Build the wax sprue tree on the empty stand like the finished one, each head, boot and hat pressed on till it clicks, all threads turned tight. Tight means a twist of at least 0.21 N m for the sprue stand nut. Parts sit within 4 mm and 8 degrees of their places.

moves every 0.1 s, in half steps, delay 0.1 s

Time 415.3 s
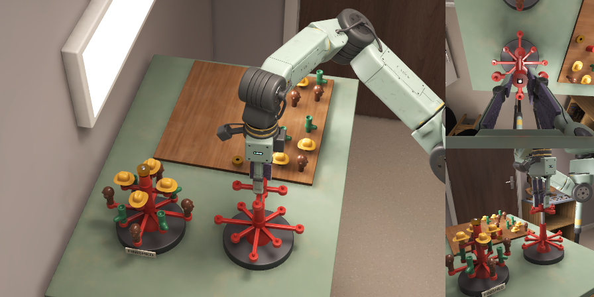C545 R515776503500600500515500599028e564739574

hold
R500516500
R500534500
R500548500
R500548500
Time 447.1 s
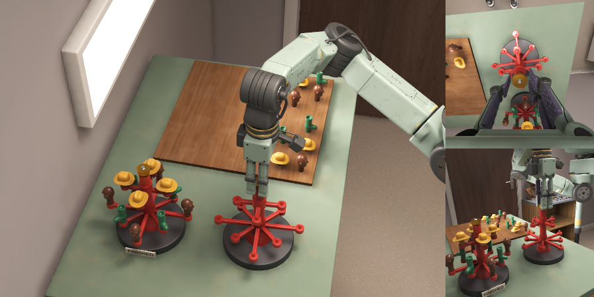C545 R515776503500600500491500400035e558749575

R500500500500394500500e498500498
R500500500502396500500
R500500500500402500500
R498502500500438500500
R500500500500478500500
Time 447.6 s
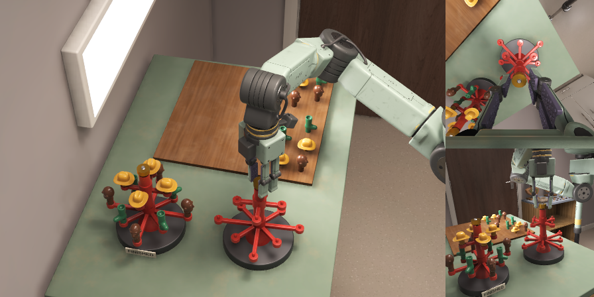C545 R515776503500600500568500427035e556753574

hold
hold
R498500500500500500464
R500498500
R500498500
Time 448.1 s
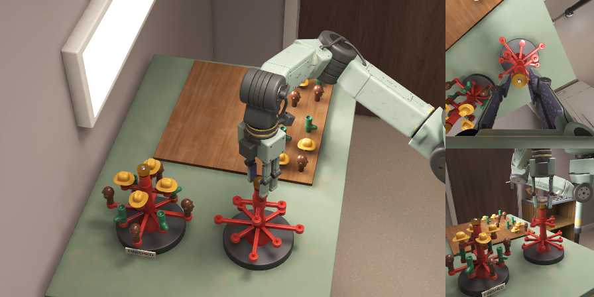C545 R515776503500600500569500428030e556753574

R500498500500506500500
R502498498500540500500
R502498498500570500500
R502498498500554500500
hold
